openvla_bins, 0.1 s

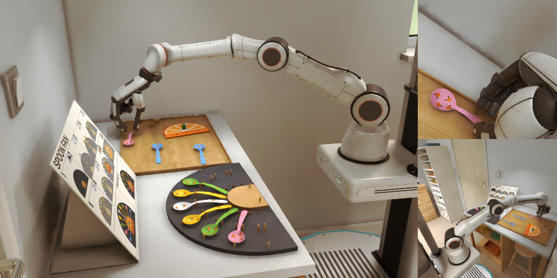R -299 -49 1603, 2 92 39, -99 8 -12, 19, tips 21 47 177, 34 87 178, 9 87 178, -14 57 93, -31 55 84. Base. Camera 627, -2 -92 -39

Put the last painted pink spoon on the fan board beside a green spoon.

128 128 128 128 128 128 35 128 128 128 128 128 128 128 128 128 128 128 128 128 128 128 128 128 128
